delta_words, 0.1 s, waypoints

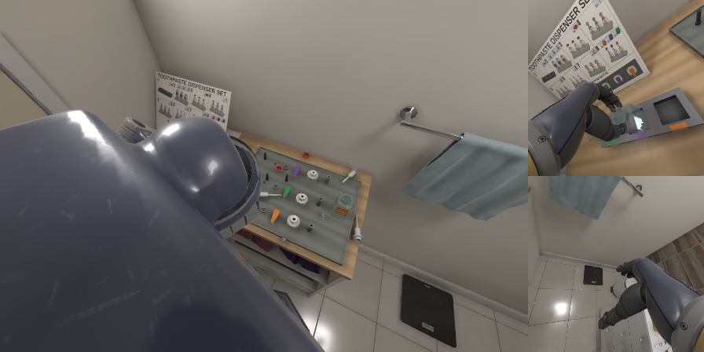R 514 430 -177, 0 100 0, 80 0 60, 96, tips 15 -12 123, 21 106 124, 4 106 125, -13 107 122, -28 104 102. L -350 599 554, -3 100 1, -28 0 -96, 30, tips 15 -23 125, 24 -67 125, 6 -68 126, -10 -43 56, -22 -42 51. Base. Head 58 53. Camera 719, 0 80 59, 100 0 0

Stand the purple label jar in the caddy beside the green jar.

R right 0 tipaway 0 L right 1 near 1 tipaway 0 close 14t500493499i499503499m500503499r500500500l500500500 B500500500 E500500
